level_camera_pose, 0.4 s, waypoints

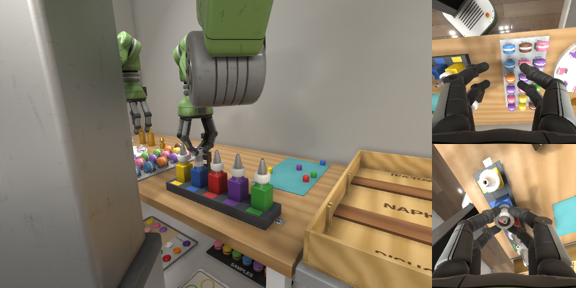R -59 168 610, 0 100 0, 89 0 46, 11, tips 19 -12 146, 18 15 146, -18 14 146, -18 -13 146. L -274 124 743, 0 100 0, -70 0 72, 52, tips 19 34 146, 18 -34 146, -18 -34 146, -18 34 146. Base. Camera 1170, -1 25 97, 100 4 0
R485542403500600500589500546011t500500500i500500500m500500500r500500500 L431531436500600500430500572052t500500500i500500500m500500500r500500500 B500500500

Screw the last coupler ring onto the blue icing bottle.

R485548403500600500588500548000t500509496i501486494m501485494r501514494 L431531436500600500430500572053t500501500r500501500
